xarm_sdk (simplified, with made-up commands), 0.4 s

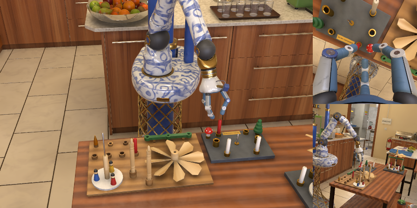R 449 255 136, 25 20 -95, 13 -98 -17, 39, tips 0 -27 146, 24 14 147, -23 14 146. Base. Camera 1608 121 901, -84 -7 -53, -8 100 0
arm.set_servo_cartesian([448.9, 254.9, 135.6, -169.5, -15.8, 4.6])
arm.set_gripper_position(231)
arm.move_thumb(0.0, -27.3, 146.4)
arm.move_index(23.6, 13.7, 147.0)
arm.move_middle(-23.4, 13.8, 146.5)
base.move(0.0, 0.0, 0.0)

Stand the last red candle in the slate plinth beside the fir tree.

arm.set_servo_cartesian([484.6, 167.8, 145.1, -167.9, -20.2, -8.9])
arm.move_thumb(0.0, -26.9, 147.1)
arm.move_index(23.7, 13.9, 147.0)
arm.move_middle(-23.0, 13.7, 146.8)
base.move(0.0, 0.1, 0.0)
